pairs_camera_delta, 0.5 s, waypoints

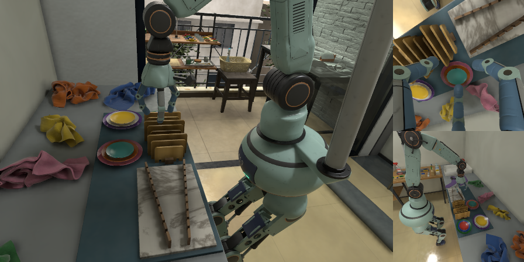R -112 -54 704, -9 84 53, -70 33 -64, 59, tips 0 -45 146, 30 17 147, -30 17 147. Base. Camera 548, 9 -84 -53

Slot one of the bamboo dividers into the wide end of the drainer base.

position x=+0 y=+1 z=+31 rotation rx=-1.7 ry=+18.7 rz=+11.7 grip=-37 thumb thumb_x=+0 thumb_y=+24 thumb_z=+0 index index_x=-14 index_y=-8 index_z=+0 middle middle_x=+14 middle_y=-8 middle_z=+0
